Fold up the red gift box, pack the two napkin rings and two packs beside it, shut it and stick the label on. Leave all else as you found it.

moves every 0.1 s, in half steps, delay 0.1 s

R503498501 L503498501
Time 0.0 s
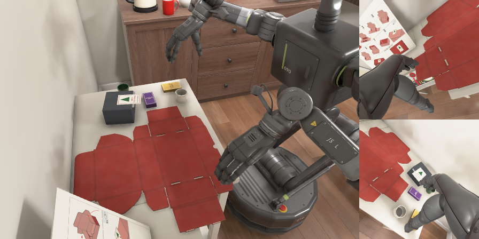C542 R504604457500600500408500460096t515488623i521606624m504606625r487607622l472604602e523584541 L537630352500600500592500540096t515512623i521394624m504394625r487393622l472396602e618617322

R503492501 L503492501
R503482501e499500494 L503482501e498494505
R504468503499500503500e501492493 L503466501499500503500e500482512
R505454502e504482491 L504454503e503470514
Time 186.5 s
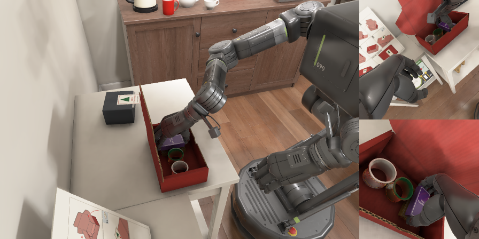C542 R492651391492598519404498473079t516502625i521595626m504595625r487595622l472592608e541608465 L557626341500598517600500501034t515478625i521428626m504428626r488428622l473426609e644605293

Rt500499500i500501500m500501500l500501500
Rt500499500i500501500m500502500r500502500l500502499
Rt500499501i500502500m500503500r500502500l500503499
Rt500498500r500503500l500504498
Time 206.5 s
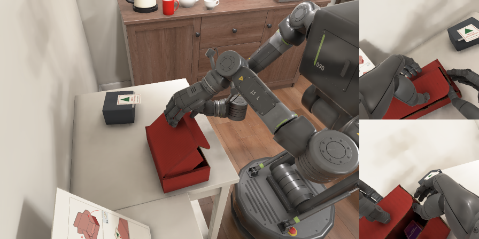C542 R498634412421513440439478576013t516533624i522561625m505561625r488558621l473562609e574646495 L500622394485598510595512528054t515488624i521419626m504419626r488418621l473417609e575596333

R512490537511488499500t500495500i500505500m499505500r499507501l500506500e497476564
R495486540515480498500i500504500e487462576
R481480536519476496500t500496500i500505500m499504500r500505500l500504500e482452579
R476484527519476496500t500496500m500503500l500503500e478450567
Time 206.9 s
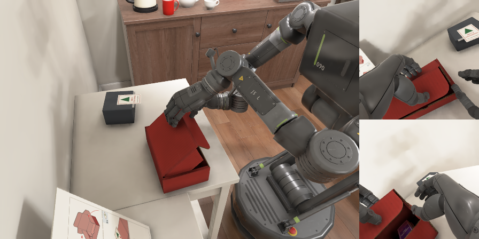C542 R500633418426518435433474570022t515528624i522565625m504566625r487566622l473568609e573642505 L500622394485598510595512528052t515487624i521419626m504419626r488418621l473417609e575596333

R472486516520476498500t500495500i500505500m500505500r500505500l500505500 L501500497
R472490511520476498500t500496500
R471488509520476498500t500495500i500505500m500504500r500505500l500505500
R471488509520476495500m500503500
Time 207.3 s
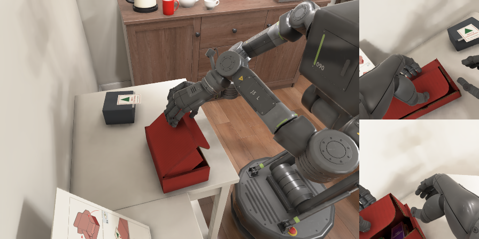C542 R495631422438528427422468554033t515523624i521571625m504571625r487571622l473573609e569633516 L500622394485598510595512528052t515487624i521419626m504419626r488418621l473417609e575596333

R471490509520476495500t500495500i499505500m500505500r500505500l500505500
R471490509519478496500t500496500
R473490508520478498500t500495500i500504500m500504500r500504500l500504500 Lt500497500
R473488508520476498500t500496500i500504500m500503500r500504500l500503500
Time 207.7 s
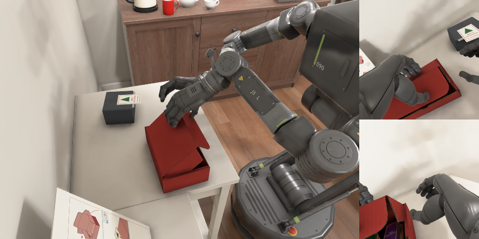C542 R488630424452541422413463534044t515518624i521576625m504577625r487577622l473579609e564620525 L500622394485598510595512528052t515487624i521419626m504419626r488418621l473417609e575596333

R472488507519476496500t500495500i500505500m500504500r500505500l500504500
R470488508519476496500t500496500m500504500l500504500 Lt500498500
R470490508519476496500t500496500i500504500m500504500r500504500l500504500
R471488509520478498500t500496500i500504500m500504500r500504500l500503500
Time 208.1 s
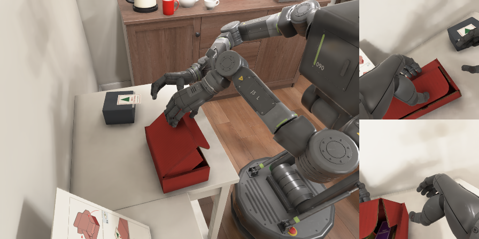C542 R484629425464550421409462517054t515513624i521581625m504581625r487582622l472584609e560612527 L500622394485598510595512528052t515487624i521419626m504419626r488418621l473417609e575596333

R473490506520478495500t500496500i500504500m500504500r500504500l500503500 Lt500498500
R473490501521476497500t500496500i500504500m500504500r500504500l500503500 Lt501498499
R475492496523472496500t500496500i500503500m500504500l500503499
R478496489523470496500t500496500i500503500m500504500r500503500l500503499
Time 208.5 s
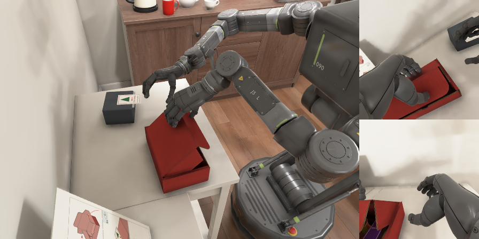C542 R478628426478562424407463497063t515508624i521586625m504586625r487587622l472589609e555598528 L500622394485598510595512528053t515487624i521419626m504419626r488418621l473417609e575596333

R481494486525470495500t500496500i500503500m500503500r500503500l500503499 Lt500498500
R484496484523472496500i500503500m500503500r501503500
R483496486523474496500m500501500
R482500487523474496500t500497500i500503500m500503500r500503500l500503499
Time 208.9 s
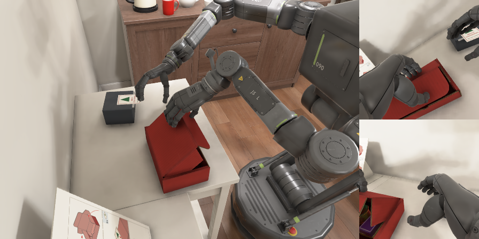C542 R475628424495573432409468473072t515504624i521590625m504590625r487590622l472592608e546576520 L499622394485598510595512528053t515487624i521419626m504419626r488418621l473417609e575596333

R479496487526472497500t500498500i500502500m500502500r500502500l500502499e473398389
R481498486528468496500t500496500i500504500m500504500r500504500l500503499e477438398 Lt499497501
R482500485529468495500t500498500i500501500m500502500r500502500e479476413
R482502485529468495500t500496500i500504500m500504500r500504500l500503499e479502425
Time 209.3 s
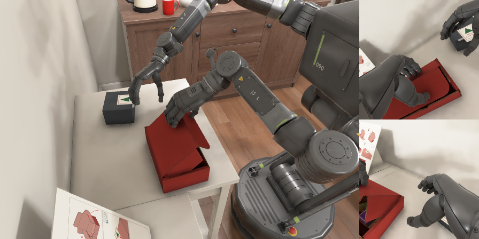C542 R470628422511584447418477448079t515500624i521594625m504594625r488594622l472595607e539555497 L500622394485598510595512528053t515487624i521419626m504419626r488418621l473417609e575596333

R483506482528470496500t500498500i500502500m500502500r500502500e481522428
R481500478526468497500t500496500i500504500m500504500r500504500l500503499e480532424
R483498478525470495500t500498500i500502500m500502500r500502500l500502499e482546423 Lt499498500
R493508474522474495500t500496500i500504500m500504500r500504500l500503498e487556427
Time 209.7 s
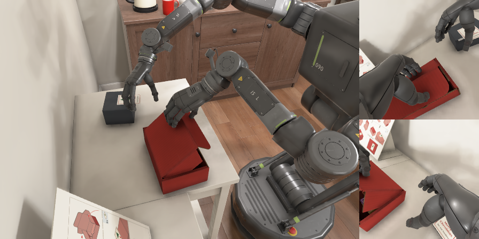C542 R466629419522592467431491428087t515496624i521598625m504597625r488598622l472598606e536561483 L499622394485598510595512528052t515486625i521419626m504419626r488418621l473417609e575596333

R502516467517482497500t500498500i500502500m500502500r500502500l500502499e489550440 Lt499499500
R515526457509488500500t500495500i500503500m500505500r500505500l500504498e495538459 Lt499500500
R524534448t500498500m500502500r500502500l500501500e496532477
R528538443t501495499i500505499m500506500r500505500l500503498e499528487
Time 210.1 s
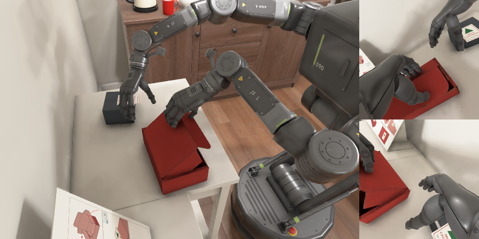C542 R467633413528594480440500420096t515491624i521602625m504602625r487603622l472602604e534568474 L499622394485598510595512528052t516486625i521419626m504419626r488418621l473417609e575596333

R527536446e499530489 Lt499500499
R520522466
R510508485t500499500l500501500
Lt498499500
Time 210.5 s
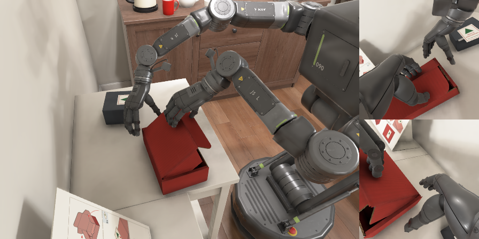C542 R471639404528594480440500420096t515488623i521606624m504606625r487606622l472604602e534572473 L499622394485598510595512528053t516487624i521419626m504419626r488418621l473417609e575596333

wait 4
R503496498
hold
Lt498499500
R502498499
hold
Lt497499500
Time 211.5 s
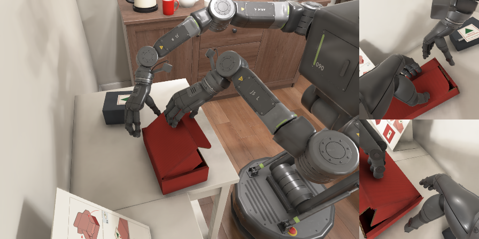C542 R471639404527594479440500420096t515488623i521606624m504607625r487606622l472604602e534572473 L499622394485598510595512528053t515487624i521419626m504419626r488418621l473417609e575596333

R504504495
R507518487500496500500
R511528482500494500500
R515526485500494500500e499530489 Lt499499500
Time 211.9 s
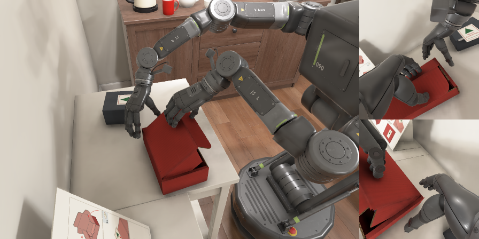C542 R472641403528594479440500420096t515488623i521606624m504607625r487606622l472604602e534573472 L499622394485598510595512528053t514487624i521419626m504419626r488418621l473417609e575596333

R516518491e499518503
R517514497 Lt499498500
R514508501 L502502499498498508500t500497500i500501500m500501500r500502500l500501500
L501510497493496520500t501492499i500504499m500502499
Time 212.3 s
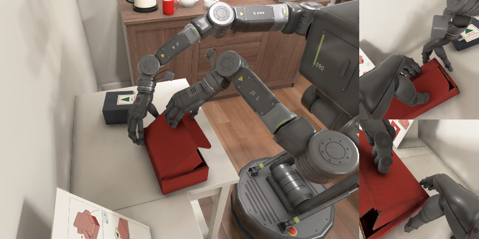C542 R474646400528594480443500418096t515488623i521606624m504607625r487606622l472604602e534577472 L499622394485598510595512528054t514488624i521419626m504419626r488418621l473417609e575596333

R504498500 L501518497491494528500t502484498i500508499m500505499r500503500l500502500
L501522497489494534500t502474495i500513498m500507498
L499522498489496534500t502479496i500509499m500506499r500505500l499506500e512524493
L498522497489496534500t500489498m500506499r500506500l499507500e511524496
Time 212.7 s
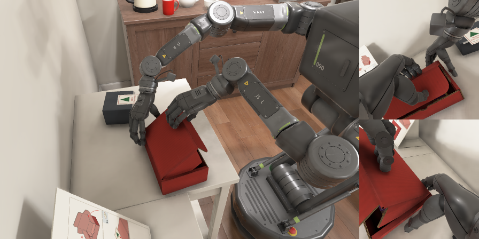C542 R475646401528594480443500418096t515488623i521606624m504607625r487606622l472604602e534576473 L499624394469595504591528530039t516479623i521425625m504423624r488421621l473419609e577600332

L501524497490496531500t499499500i499502500m500503501r500508500l500508500e511526499
R503498498500498500500i500498501 L503528498491496528500t499502501i499500500m500501501e510530501
L506528499493496524500i500500501m500501501
Ri501496501 L509528500494498517500t500499500m500500501
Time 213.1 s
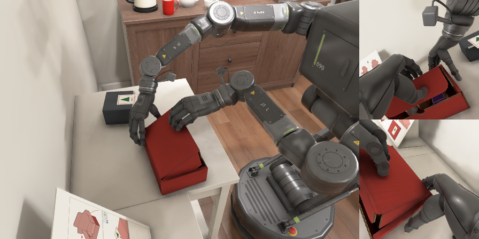C542 R475646401528594480443500418096t515488623i520608623m504607625r487606622l472604602e534577472 L498629394448585496581551529033t515476623i521428625m504427625r488430621l473428609e579606331

L510524501
L510520501501500497500t500497500
L508518502504500491500m500500499
Ri502498501 L507518501503500489500
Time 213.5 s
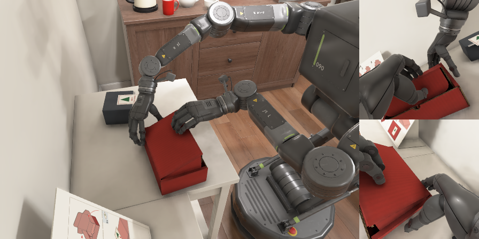C542 R475646400528594480443500418096t515488623i520605624m504607625r487606622l472604602e534577472 L500633394445584495579554529036t515478624i521428625m504427626r488429621l473428609e580609332

L507516501504500486500t500497500m500501500r500501500
Ri502499500 L506510499509500479500t500499500m500501501r500501500
L506504499512500473500t500501500i500499500m500499501r500499500l500499500e494486501
Ri501499500 L507500501513498470500t500502499i500497500m500498500r500498500l500497500
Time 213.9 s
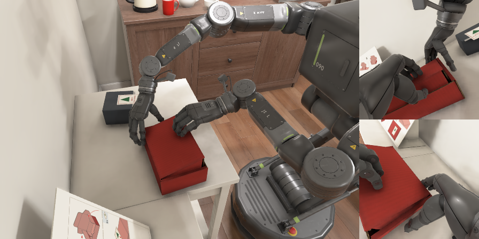C542 R475646400528594480443500418096t515488623i521604625m504607625r487606622l472604602e534576472 L502635394455589498585544531036t515478624i521429625m504426625r488429622l473428609e580608332

Ri501501500 L508500502512500468500t500500499i500499500m499500500r500499500l500499500
Ri501503499 L506500503512500468500t500501500i500499500m500501500l500499500
Ri501504499 L505500502511500471500t500506500i500494500m500496500r500494500l500494500
L506506503510500474500t500507501i500493500m500495500r500492500l500491500
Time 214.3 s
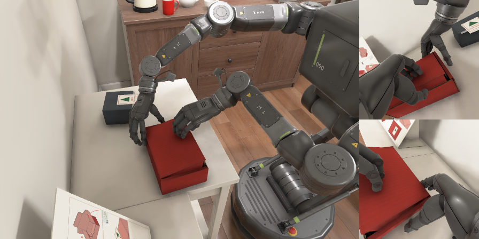C542 R475646400529594480443500418096t515488623i522603625m504607625r487606622l472604602e534576472 L503635395472596504591525533039t515479623i521427625m504423626r488427622l473426609e579606332

Ri500502499 L506512503508500477500
Ri499501500 L505516502507500480500m500499500
L503518501507500484500
L502520499505500488500m500502499
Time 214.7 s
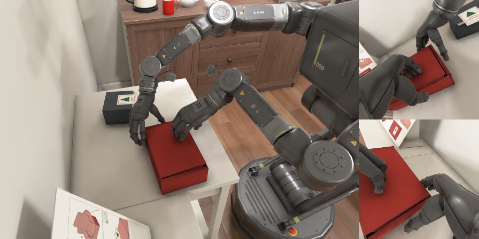C542 R475646400528594480443500418096t515488623i522606624m504607625r487606622l472604602e534576472 L504637395487599510593509535053t515486624i521420625m504417626r488420622l473418609e578605334

L502516499502500492500e498498501
L503508501502500495500m500503500
hold
Lm500504501
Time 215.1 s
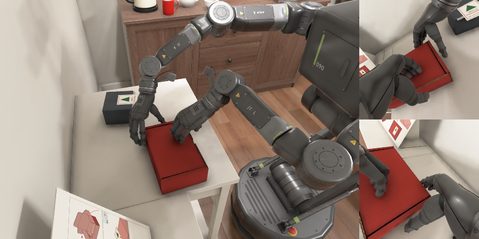C542 R475646400528594480443500418096t515488623i521606624m504607625r487606622l472604602e534576472 L504639395493599512594503535053t515486624i521420625m504417624r488420622l473417609e577605334

hold
L504508500m500505502
hold
R501494502 L504506500502500499500m500505501
R495482503 L504494495498502505500m499505501
R486466508 L501480486494508510500t500499500i500502500r500501500l500501500
R484454511 L492470461493516508500t500496500m500501500
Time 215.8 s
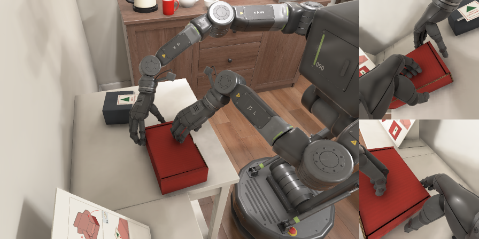C542 R474645401529594480443500418096t515488623i521606624m504607625r487606622l472604602e534576472 L504639395490599511594505533051t515486624i521420625m504421626r488420622l473417609e578605332

R483450519 L485466440493526499500t500490499i500505500m500500499r500503500l500503500
R485446534 L480472424493530492500t500498500i500502500m500501499l499502500
R483444548 L479474422492534490500t500497500i500502500m500504500r500503500l499503500
R487444562 L478474420492534490500t500502500m500502500l500502500
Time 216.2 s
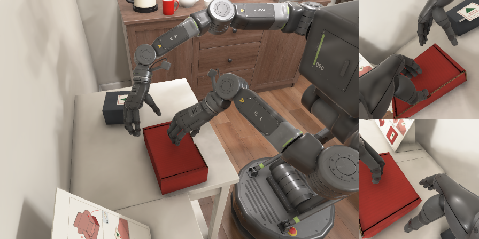C542 R471636404528594480443500418096t515488623i521606624m504607625r487606622l472604602e534573473 L502634385492599508598506519042t515480624i521424625m504422625r488422622l473420609e581601326

R495448569 L480474419492534490500t500499500i500502500m500502500r500502500l500502500
R509456577 L480474419492534490500t500498500i500502500r500502500l500502500e512466473
R524464580 L481476421492534490500t500491499i500505500m500502500r500503500l500503500
R530472582 L479476422492534490500t500499500i500501500m500501500
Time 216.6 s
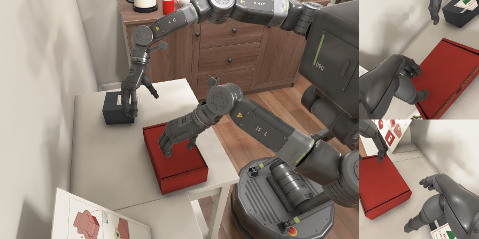C542 R469626418528594480443500418096t515488623i521606624m504607625r487606622l472604602e535566483 L497630369500600504600500496040t515480624i521425625m504425625r488425622l472423609e584595318

R529474577 L481478426492532490500t501491498i500506499m500504499
R521484550 L489484451496522493500t500503501i500499500m500501500
Li500499500
R504498500 L501498497
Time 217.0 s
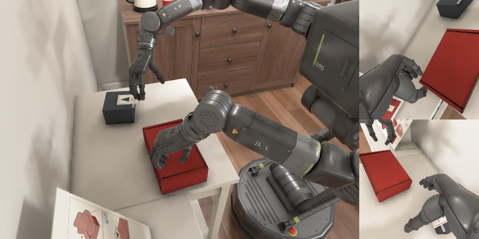C542 R474622432528594480443500418096t515488623i521606624m504607625r487606622l472604602e539560499 L494625355507600499596493475032t515475624i521429625m504428625r488427622l473425609e584590317

hold
hold
hold
hold
Ri499500500m500493500r500499500
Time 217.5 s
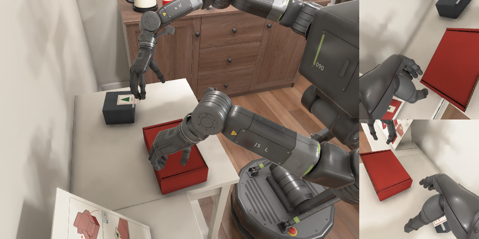C542 R474622432528594480443500418096t515488623i521606624m504607625r487606622l472604602e539560499 L494626355507600499596493475036t515478625i521428625m504427625r488427622l473425609e584590317

Ri497500500m500467494r500479500l500492504
Ri495499500m501445473r501447486l503464506
Ri495499500m502450457r502439456l507440486
Rm505474462r502462448l506447457
